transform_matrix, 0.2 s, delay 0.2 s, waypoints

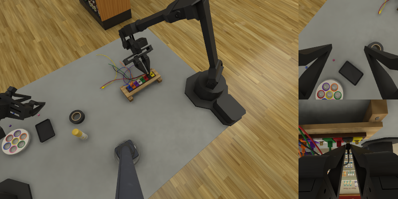R 266 -257 64, -82 -7 -56, 10 -99 -2, 10. L 336 207 128, 35 -44 -83, -80 -60 -2, 66. Camera -107 -33 647, 38 -24 -90, -53 -85 0
right matrix: 0.558 0.103 -0.823 0.266 0.075 -0.994 -0.073 -0.257 -0.827 -0.021 -0.563 0.064; gripper: 0.010
left matrix: 0.483 -0.803 0.348 0.336 -0.673 -0.595 -0.439 0.207 0.560 -0.022 -0.828 0.128; gripper: 0.066

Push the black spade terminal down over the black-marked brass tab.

right matrix: 0.645 0.094 -0.759 0.265 0.074 -0.995 -0.061 -0.259 -0.761 -0.017 -0.649 0.070; gripper: 0.015
left matrix: 0.484 -0.802 0.349 0.336 -0.669 -0.597 -0.443 0.207 0.563 -0.019 -0.826 0.128
